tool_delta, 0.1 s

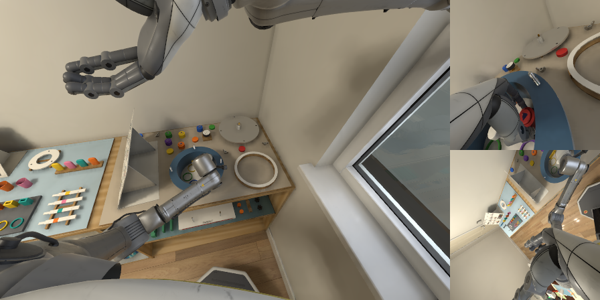R -175 41 211, -92 -22 -33, -28 95 13, 104, tips 9 -10 133, 25 112 135, 6 113 135, -11 113 131. L -83 746 503, 0 100 0, 13 0 -99, 23, tips 14 -22 134, 17 -74 135, 7 -48 68, -12 -47 60. Base. Camera 1630, 0 76 65, 100 0 0

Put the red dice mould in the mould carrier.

R500500500t500500500i500500500m500500500r500500500 L500500501500500500501t500501499i500499500m500500500r500500500 B500500500
